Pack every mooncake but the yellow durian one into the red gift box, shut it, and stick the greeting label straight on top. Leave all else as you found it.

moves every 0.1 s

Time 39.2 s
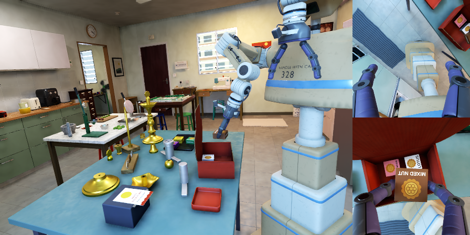C513 R546580477463591519543499590053t500465646i500535646e564476503 L591511411500600500451500587126t500575646i500426647e646439400

R494540459499485501500e506548480
R496548474499483501500e497557494 Le498501501
R497549488499485501500e495555503
R498537498499491501500e497541505
R499523502499495501500e498526505
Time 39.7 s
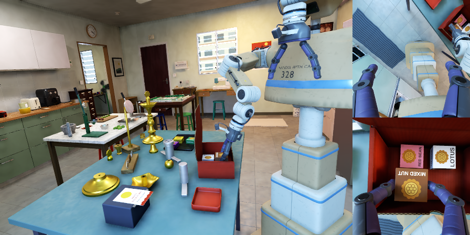C513 R544602466460591510521499598053t500465646i500535646e566501498 L591511411500600500451500587126t500575646i500426647e647439400

R500510503
hold
hold
hold
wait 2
R499499502
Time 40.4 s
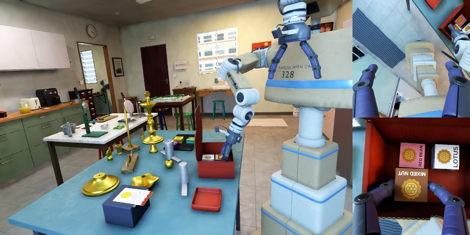C513 R544604467459591509520500598053t500465646i500535646e565504499 L591511411500600500451500587126t500575646i500426647e647439400

R498500502
hold
hold
hold
R501504500
R501509500
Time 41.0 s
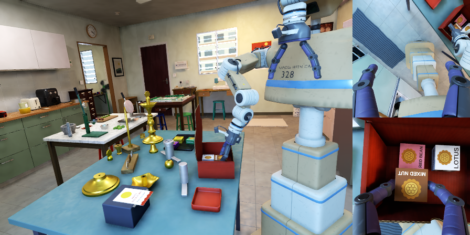C513 R543605467459591509520500598053t500465646i500535646e565505499 L591511411500600500451500587126t500575646i500426647e647439400

R501511501e502516501
R501512501e501517504
R500512501e503516502
R500509501e503512501
R502505501
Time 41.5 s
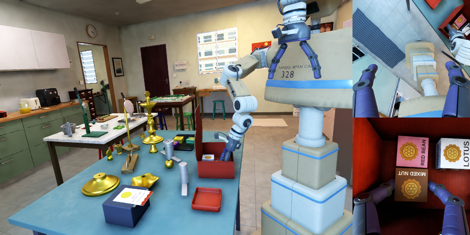C513 R543612467459591509520499598053t500465646i500535646e567513499 L591511411500600500451500587126t500575646i500426647e647439400

hold
hold
hold
R500499501t500508499i500488498
R500500501t500503500i500496500
Rt500499500i500501500
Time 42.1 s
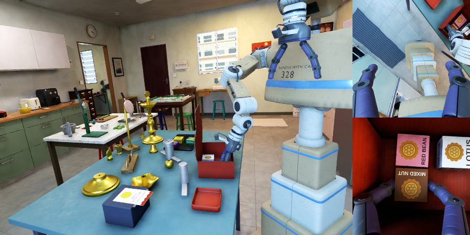C513 R543613467459591509520500598054t500465646i500535646e567513500 L591511411500600500451500587126t500575646i500426647e647439400

Rt500497500i500503500
Rt500495500i500505500
Rt500494500i500505500
hold
R501497501t500496500i500502500
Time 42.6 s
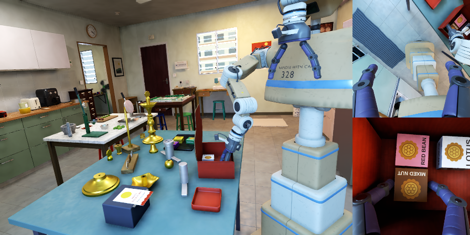C513 R543613467459591509520500598065t500459646i500540647e567513500 L591511411500600500451500587126t500575646i500426647e647439400

R501488500
R501476500500501500500
R501466501
R501458504500502500500t500501500
R501455517e486460511
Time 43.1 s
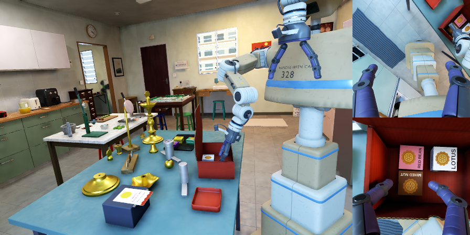C513 R543600467459591509521500598068t500457646i500541647e563504501 L591511411500600500451500587126t500575646i500426647e647439400

R501458534500502500500e484453517 Le497502500
R501474550501502500500e482467526
R502492560e479487536
R501500564e479495541
R501502565500501500500
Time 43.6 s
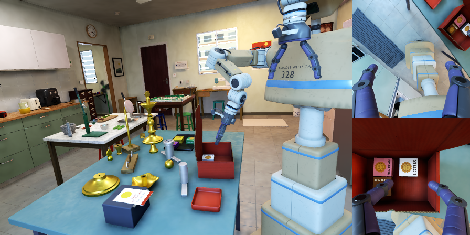C513 R544589493459591509523501597067t500458646i500541647e553489518 L591511411500600500451500587126t500575646i500426647e646439400

R500501562
R499501562501500500500
R497502561
R493502563
R487502561e505512589
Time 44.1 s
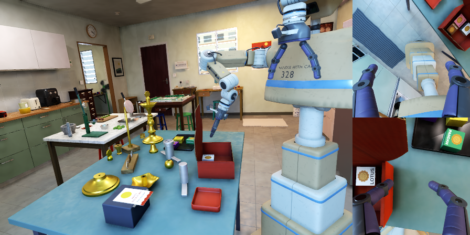C513 R543590527459591509523501597067t500458646i500541647e547490550 L591511411500600500451500587126t500575646i500426647e646439400

R481502555500499499500e520519601 Le499499503
R467502547501500499500e530521589
R454501537501502500500
R444499525501504500500
R441500511500505501500
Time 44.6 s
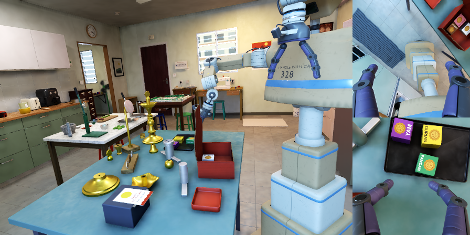C513 R523592550461591511526499597067t500458646i500541647e559497586 L591511412500600500451500587126t500575646i500426647e647439400

R439500504500506501500
R440500501500506501500
R440503498500507501500
R445508496500507501500
R463514495500505502500
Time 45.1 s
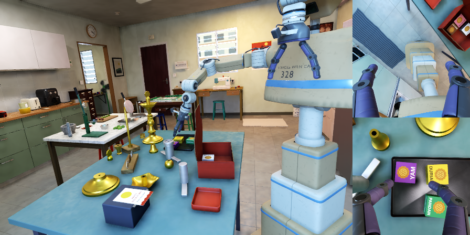C513 R493595553462591516537499593067t500458646i500541647e552500571 L590511411500600500451500587126t500575646i500426647e647439400

R483518496
R496512497500501501500
hold
hold
hold
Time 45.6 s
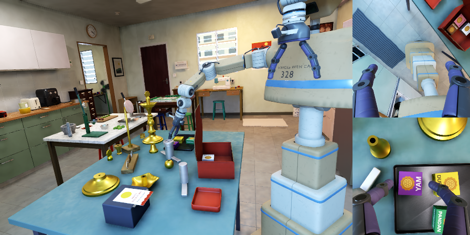C513 R486601552462591517540499592067t500458646i500541647e550505564 L591511411500600500451500587126t500575646i500426647e647439400

hold
hold
R502498499
R502498498
hold
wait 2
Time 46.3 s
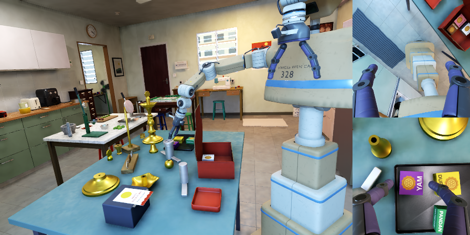C513 R486601552462591517540499592067t500458646i500541647e550505564 L590511411500600500451500587126t500575646i500426647e647439400

R503506500t500498500i500502500
R503514501499500501500
R502516501
R502516500
R502515499
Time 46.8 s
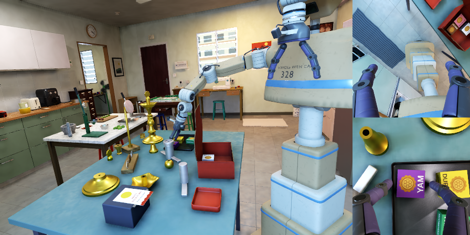C513 R486608552462591517540500592071t500456646i500543647e551510562 L590511411500600500451500587126t500575646i500426647e647439400

R502511500
R502506500
hold
hold
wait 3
R502497501
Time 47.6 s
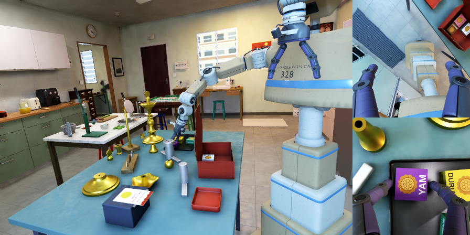C513 R486612552461591516540501592071t500456646i500543647e551512560 L590511411500600500451500587126t500575646i500426647e647439400

hold
hold
hold
R502499500t500505500i500495500
R502500499
R502500499t500505500i500495500
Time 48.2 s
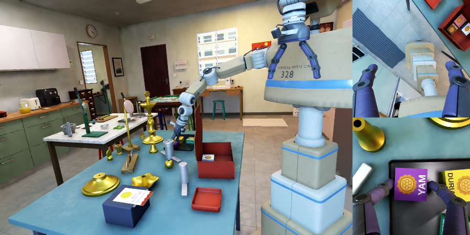C513 R486613552461591517540500592064t500459646i500540647e551512560 L590511411500600500451500587126t500575646i500426647e647439400

R502500500t500505500i500495500
Rt500505500i500495500
Rt500505500i500495500
Rt500499500i500495500
Rt500503499i500495499
R502496500t500508499i500490498
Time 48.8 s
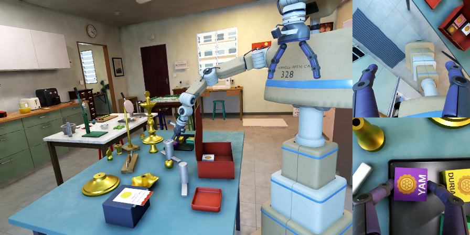C513 R486613552461591516540501592056t500462646i500535647e551513560 L590511411500600500451500587126t500575646i500426647e647439400

R502487499t500512498i500486497
R502476499i500486497
R502467500t500512498i500484497
R504459500t500511498
R513452497500498499500
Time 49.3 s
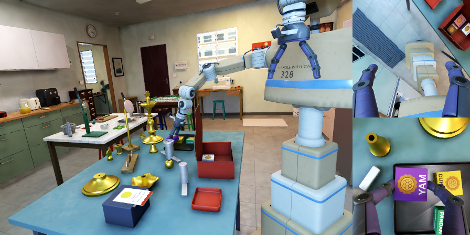C513 R487600552461591516540501592053t500465646i500534646e551504566 L590511411500600500451500587126t500575646i500426647e647439400

R524446494500497499500e504466522
R534447493501497499500
R540449491501498498500
R542452488501498498500
R542454486501497498500e505473504
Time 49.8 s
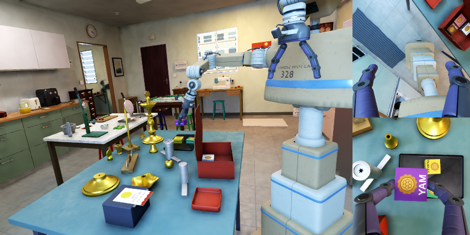C513 R502576548461591515536500593053t500465646i500534646e555489579 L591511411500600500451500587126t500575646i500426647e647439400

R543456484501497498500e504464496
R546457481501498498500e504457487
R546461478501499498500e505452478
R547466475501498497500e508449471
R548477468e506456460
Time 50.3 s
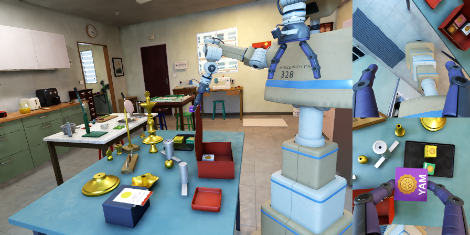C513 R527553535462592513530499595053t500465646i500534646e559466573 L590511411500600500451500587126t500575646i500426647e647439400

R546489461501499499500e503466446
R538506455501498499500e499480434
R530521453501498499500e495498429
R523532453500498500500e494516430
R518539454e495527436
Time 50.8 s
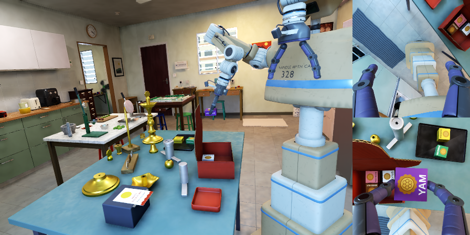C513 R543558512461591513527497596053t500465646i500534646e557459538 L590511411500600500451500587126t500575646i500426647e646439401

R514543456499499501500
R511544458498498501500
R509547462498498501500
R507550468499498501500
R505553478499497501500
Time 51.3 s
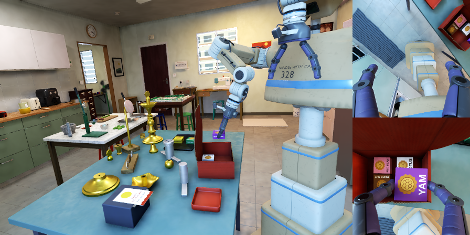C513 R548584490460591512525498597053t500465646i500534646e557481511 L591511411500600500451500587126t500575646i500426647e647439401

R503552488499497501500e501551488
R501541496499498501500e498544499
R500528501e499530502
R500514502e499516503
Re499505502
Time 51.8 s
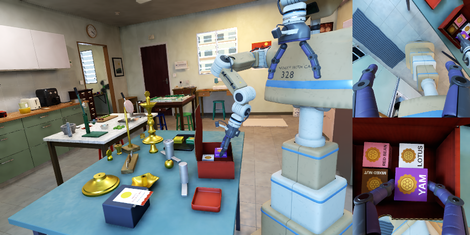C513 R548604487459591510522499598053t500465646i500534646e558500508 L591511411500600500451500587126t500575646i500426647e647439401

hold
hold
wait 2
R500499501
hold
hold
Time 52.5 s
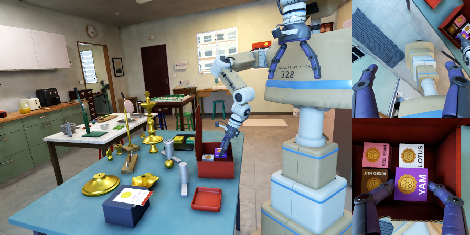C513 R548604487459591510522500598053t500465646i500534646e558500508 L591511411500600500451500587126t500575646i500426647e647439401

hold
R502505500
R502511500e501514501
R501512500e501516502
R501512501e501516503
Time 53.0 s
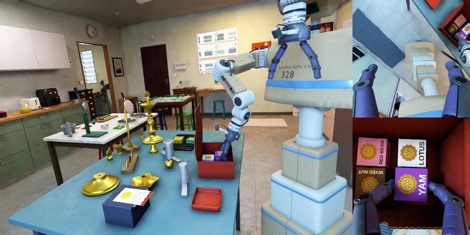C513 R548609487459591510522499598053t500465646i500534646e558504508 L591511411500600500451500587126t500575646i500426647e647439401

R501511501e501515503
R501509501e501514503
R501505501e501509502
Re500502501
hold
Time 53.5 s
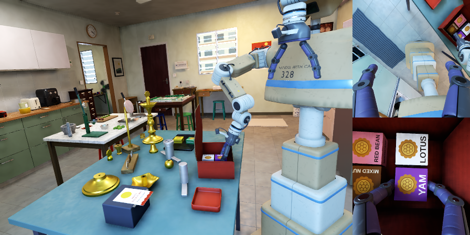C513 R548613487459591510522499598053t500465646i500534646e558510510 L591511411500600500451500587126t500575646i500426647e647439400

hold
R501499500t500508499i500488498
Rt500503500i500496500
Rt500499500i500501500
R501499501t500497500i500503500
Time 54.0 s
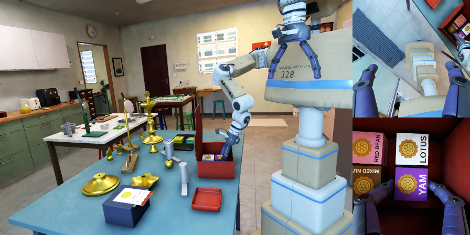C513 R548613487459591510522500598056t500463646i500536647e558510510 L591511411500600500451500587126t500575646i500426647e647439400

Rt500495500i500505500
Rt500494500i500506500
R501499500t500496500i500504500
R501497500
R501488500
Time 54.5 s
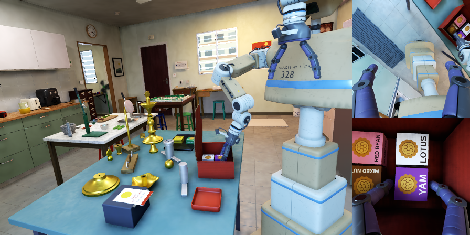C513 R548613487459591510522500598067t500458646i500541647e558510510 L591511411500600500451500587126t500575646i500426647e647439400

R501477501
R501467501501501501500
R501459503501502502500
R499456515501503502500e496462503
R498459529501503502500e495456509
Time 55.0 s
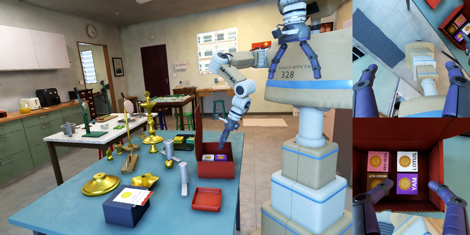C513 R548595489457590511524500597067t500458646i500541647e556496511 L591511411500600500451500587126t500575646i500426647e647439401

R496475545501502502500e491468520
R494492558500502501500e485485534
R493502561e481503547
R492503561500501501500e483507552
R492505561501502502500
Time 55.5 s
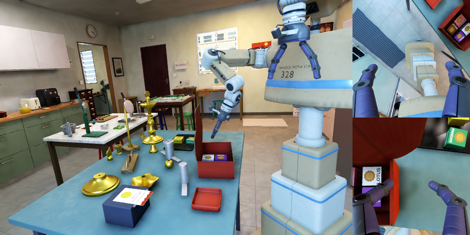C513 R544591522455589512527501596067t500458646i500541647e549488531 L590511411500600500451500587126t500575646i500426647e647439400

R490505559501503502500e491510562
R483506555502505503500e497515571
R475506551503507505500e505518570
R467504546503507507500e513519568
R461501542503507507500e520519565
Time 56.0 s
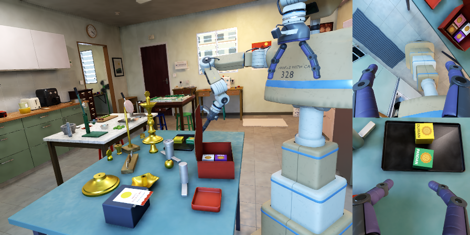C513 R531594550450584521537499593067t500458646i500541647e551496568 L590511411500600500451500587126t500575646i500426647e647439400

R459501540503507507500e523518556
R460504536502506507500e522515540
R472512524501504506500
R488517509500502504500
R497512501500501502500
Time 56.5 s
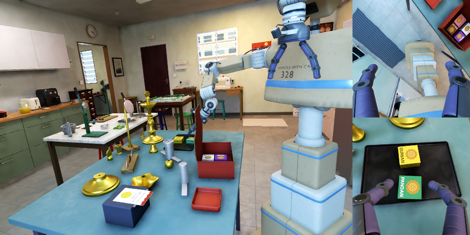C513 R517601565445579528545499589067t500458646i500541647e559504585 L590511411500600500451500587126t500575646i500426647e647439400

R501504498
hold
R502498499
R502499499t500498500i500502500
R502506498
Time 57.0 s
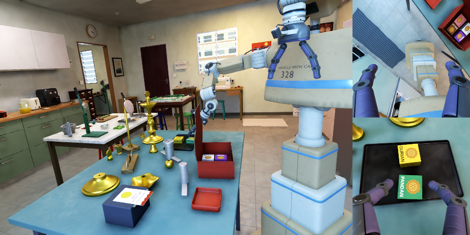C513 R517602565445579528545500589069t500457646i500542647e559505584 L590511411500600500451500587126t500575646i500426647e647439400

R502513498t500499500
R501516498499499500500
R502516499e502511500
R502515500
R502512500
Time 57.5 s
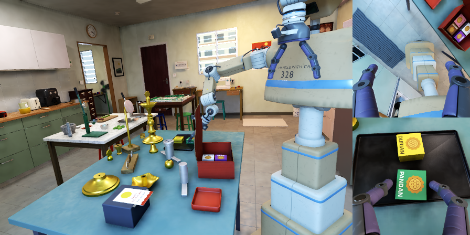C513 R517610564445579527545500589070t500456646i500543647e559510582 L590511411500600500451500587126t500575646i500426647e647439400

R502507499
hold
hold
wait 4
R501497499
hold
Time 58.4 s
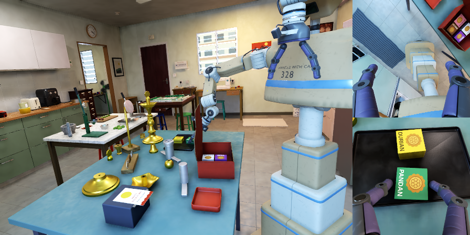C513 R517612564445579527544500590070t500456646i500543647e559511582 L590511411500600500451500587126t500575646i500426647e647439400

hold
hold
R502500500t500505500i500495500
hold
R501500499t500505500i500495500
R501500499t500505500i500495500
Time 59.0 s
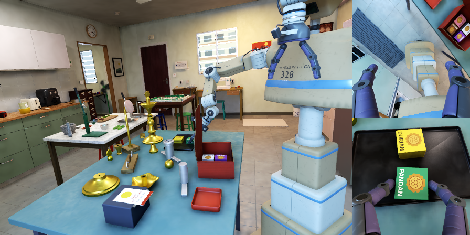C513 R517613564445579527544500590062t500461646i500539647e558511581 L590511411500600500451500587126t500575646i500426647e647439400

Rt500505500i500495500
Rt500505500i500495500
Rt500501500i500498500
R501499500t500504499i500493499
Rt500508498i500487497
Rt500510498i500484497
R502496499 Lt500495500i500506500
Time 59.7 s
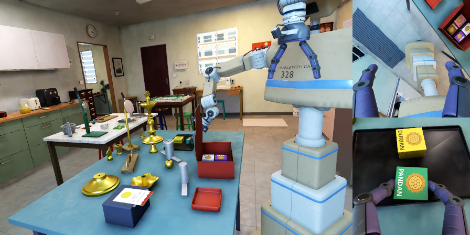C513 R517613564445579527544500590054t500465646i500535646e558511581 L590511411500600500451500587126t500575646i500426647e647439400

R501487499t500511498i500484497 Lt500488500i500512500
R501476500 Lt500488500i500512500
R502467500i500485497 Lt500490500i500511500
R506462496501499500500 Lt500493500i500511500
R520463485501498498500 Lt500495500i500511500
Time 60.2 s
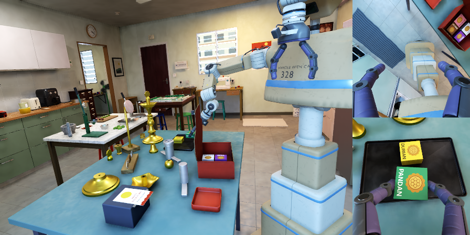C513 R518603563445579526544501590053t500465646i500535646e560506586 L590511411500600500451500587103t500560646i500441647e647439400

R534470473501498496500e483492471 Lt500495500i500511500
R543479462501499495500e469484436 Lt500494500i500511500
R545485458502499495500e467472406 Lt500493500i500511500
R542485458503500496500e480469393 Lt500492500i500511500
R539483456503500497500e497474397 Lt500492500i500512500
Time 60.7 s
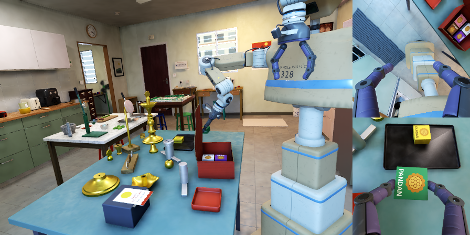C513 R536591545450583524540497592053t500465646i500535646e547495551 L590511411500600500451500587076t500551646i500457647e647439400

R534482452503498498500e513472404 Lt500492500i500512500
R526482449502497499500e524466418 Lt500492500i500512500
R514483444501495500500e528467438 Lt500493500i500513500
R503485441500494501500e528473455 Lt500489500i500512500
R497490438499494503500e525485464 Lt500488500i500506500
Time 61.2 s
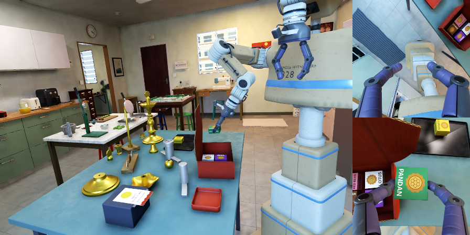C513 R547582514449583523533495594053t500465646i500535646e558480511 L591511411500600500451500587043t500537647i500477647e646439400

R495497439499495504500e520500471 Lt500487500i500504500
R493503439498495504500e519510473 Lt500487500
R492509442498494504500e515520477 Lt500494498i500511496
R490522452498494504500e512529481 Lt500495500i500501500
R488533466498495503500e507538487 Lt500498500i500499500
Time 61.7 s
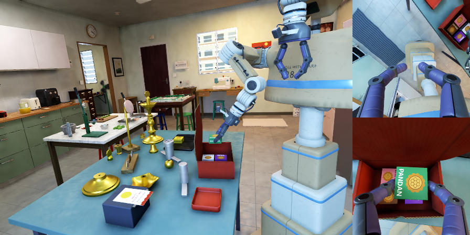C513 R541586482442580516524498597053t500465646i500535646e567487496 L591511411500600500451500587019t500521646i500485645e647439400

R491533483498496502500e500539498
R495526496e496532504
R498514502e496519505
R500504503
hold
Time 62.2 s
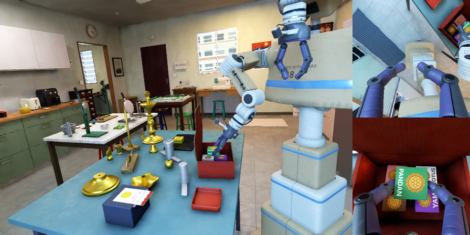C513 R538598478440579514521500598053t500465646i500535646e567500496 L591511411500600500451500587021t500520646i500481646e647439400

hold
R501499501
hold
L501499502
hold
L501499502
hold
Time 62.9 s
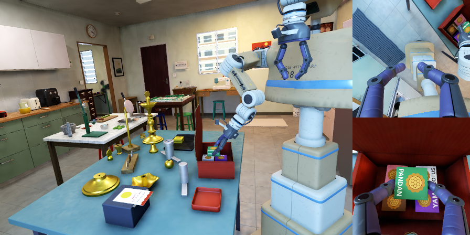C513 R538598478440579513521500598053t500465646i500535646e567500496 L590511411500600500451500587022t500520646i500481646e646439400

hold
R502504500
R503510500e501515501
R502512500e501518502
R501512501e501515502
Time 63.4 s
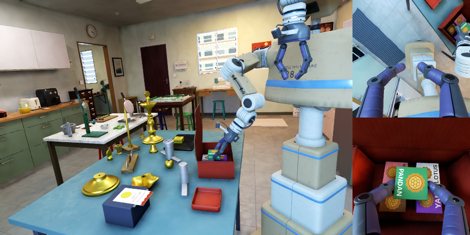C513 R539602477440579513521500598053t500465646i500535646e567505496 L590511411500600500451500587022t500520646i500481646e646439400

R501511501e501514502
R501510501e500513503
R501505501
hold
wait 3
R501499501
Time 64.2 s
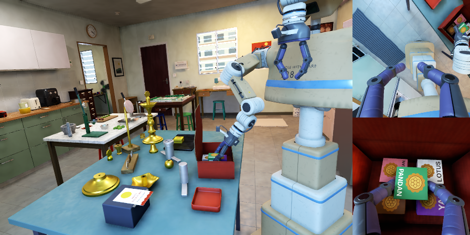C513 R539606478440579513521500598053t500465646i500535646e568509497 L590511411500600500451500587022t500520646i500481646e646439401

R501499502
hold
hold
hold
R501499501t500506499i500492499
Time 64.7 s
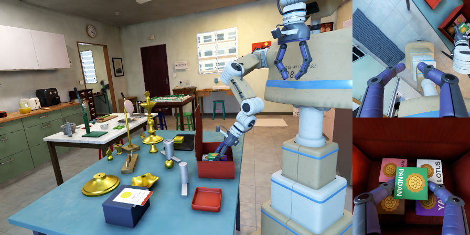C513 R539607478440579513521500598053t500465646i500535646e567509497 L590511411500600500451500587022t500520646i500481646e646439400

R501500501t500500499i500499500
Rt500498500i500502500
Rt500496500i500504500
Rt500494501i500506500
hold
Rt500497500i500503500
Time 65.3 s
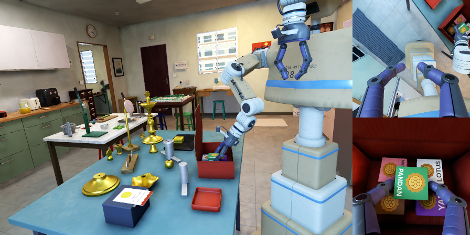C513 R539607478440579513521500598065t500459646i500540647e568510497 L590511411500600500451500587022t500520646i500481646e646439401

R500497501 L501500500500498500500
R500488501 L498508494503489502500e500504491
R501478501 L494516487506477504500e501511476
R504470499 L491524481508467505500
R506462499499502499500e497470499 L489529477510459505500
